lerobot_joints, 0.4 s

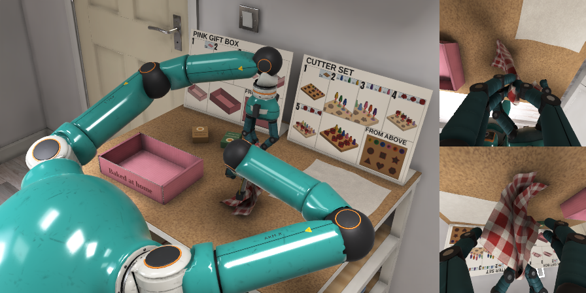R joints 120 61 -70 127 62 -71 -22, 524 -2 148, 60 38 -70, -53 84 0, 105, tips 0 -62 146, 12 61 147, -12 61 147. L joints 137 40 -77 64 -69 104 -16, 564 32 203, -8 -2 -100, 30 -95 0, 0, tips 0 9 145, 12 -3 146, -12 -4 147. Torso joints 341. Base. Camera -226 -759 897, 54 65 -53, 77 -64 0
{"right_j1.pos": 120.1, "right_j2.pos": 61.5, "right_j3.pos": -69.5, "right_j4.pos": 127.4, "right_j5.pos": 61.7, "right_j6.pos": -70.9, "right_j7.pos": -21.8, "right_grip.pos": 84, "right_thumb_x.pos": 0.0, "right_thumb_y.pos": -61.8, "right_thumb_z.pos": 145.8, "right_index_x.pos": 11.5, "right_index_y.pos": 60.7, "right_index_z.pos": 146.9, "right_middle_x.pos": -11.5, "right_middle_y.pos": 60.8, "right_middle_z.pos": 146.9, "left_j1.pos": 137.5, "left_j2.pos": 40.2, "left_j3.pos": -77.4, "left_j4.pos": 63.8, "left_j5.pos": -69.0, "left_j6.pos": 104.3, "left_j7.pos": -15.6, "left_grip.pos": 0, "left_thumb_x.pos": 0.0, "left_thumb_y.pos": 8.5, "left_thumb_z.pos": 145.2, "left_index_x.pos": 11.5, "left_index_y.pos": -3.4, "left_index_z.pos": 146.0, "left_middle_x.pos": -11.5, "left_middle_y.pos": -4.1, "left_middle_z.pos": 146.6, "t1.pos": 341.1, "forward.pos": 0.0, "left.pos": 0.0, "turn_left.pos": 0.0}

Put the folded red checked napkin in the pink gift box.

{"right_j1.pos": 119.8, "right_j2.pos": 60.9, "right_j3.pos": -69.8, "right_j4.pos": 126.9, "right_j5.pos": 61.1, "right_j6.pos": -70.7, "right_j7.pos": -21.8, "right_grip.pos": 76, "right_thumb_x.pos": 0.0, "right_thumb_y.pos": -56.4, "right_thumb_z.pos": 146.2, "right_index_x.pos": 11.5, "right_index_y.pos": 56.0, "right_index_z.pos": 147.3, "right_middle_x.pos": -11.5, "right_middle_y.pos": 56.1, "right_middle_z.pos": 147.3, "left_j1.pos": 137.5, "left_j2.pos": 40.2, "left_j3.pos": -77.4, "left_j4.pos": 63.8, "left_j5.pos": -69.0, "left_j6.pos": 104.3, "left_j7.pos": -15.7, "left_grip.pos": 0, "left_thumb_x.pos": 0.0, "left_thumb_y.pos": -6.1, "left_thumb_z.pos": 138.3, "left_index_x.pos": 11.5, "left_index_y.pos": 6.9, "left_index_z.pos": 141.1, "left_middle_x.pos": -11.5, "left_middle_y.pos": 7.8, "left_middle_z.pos": 140.7, "t1.pos": 341.1, "forward.pos": -0.2, "left.pos": 0.0, "turn_left.pos": 0.0}
